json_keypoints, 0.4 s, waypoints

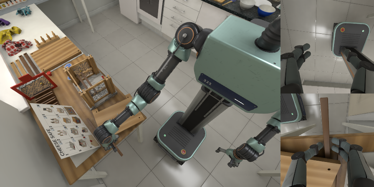R 577 -302 819, -1 0 -100, 100 -7 -1, 22, tips 0 -20 145, 12 19 147, -12 19 147. L 112 289 711, 0 0 -100, 0 -100 0, 90, tips 0 54 145, 12 -53 147, -12 -53 147. Base. Camera 566 -41 1734, -36 -36 -86, -69 72 -2
{"right": {"points": [578.3, -302.2, 939.1, 555.6, -300.6, 819.4, 597.8, -303.7, 818.9], "thumb": [0.0, -20.2, 145.3], "index": [11.5, 19.4, 146.8], "middle": [-11.5, 19.0, 146.6]}, "left": {"points": [111.8, 289.0, 831.0, 111.9, 234.2, 710.8, 111.8, 344.3, 711.1], "thumb": [0.0, 54.2, 145.3], "index": [11.5, -53.0, 147.0], "middle": [-11.5, -53.0, 147.0]}, "base": [0.0, 0.0, 0.000]}

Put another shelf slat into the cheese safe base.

{"right": {"points": [578.3, -310.3, 937.0, 555.2, -308.6, 817.4, 597.5, -311.7, 816.7], "thumb": [0.0, -19.5, 145.3], "index": [11.5, 19.2, 146.7], "middle": [-11.5, 18.7, 146.5]}, "left": {"points": [111.8, 289.1, 830.9, 112.0, 234.3, 710.8, 111.8, 344.3, 711.0], "thumb": [0.0, 54.1, 146.1], "index": [11.5, -53.3, 146.9], "middle": [-11.5, -53.3, 146.9]}}
